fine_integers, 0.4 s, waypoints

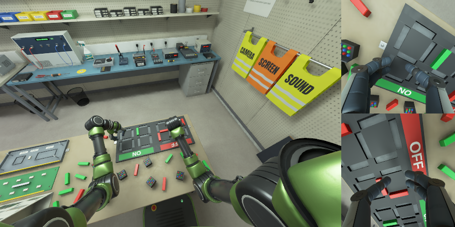R 549 -106 867, 1 1 -100, -99 14 0, 30, tips 0 -24 146, 12 23 147, -12 23 147. L 593 280 867, 0 1 -100, 43 -90 -1, 30, tips 0 24 145, 12 -23 146, -12 -23 146. Base. Camera 110 -14 1626, 63 -12 -76, -19 -98 0
54872,-10639,86686,-20582,23607,43,3005,0,-2405,14553,1151,2284,14651,-1151,2337,14691,59313,28006,86670,-30560,-6988,-39,2977,0,2391,14514,1152,-2297,14628,-1151,-2295,14648,0,0,0

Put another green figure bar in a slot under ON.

45356,-18077,86809,-17567,26021,64,2961,0,-2413,14549,1151,2260,14642,-1152,2321,14697,51148,44254,86674,-27555,-14991,-73,2997,0,2324,14504,1151,-2308,14622,-1151,-2307,14643,0,-10,-1
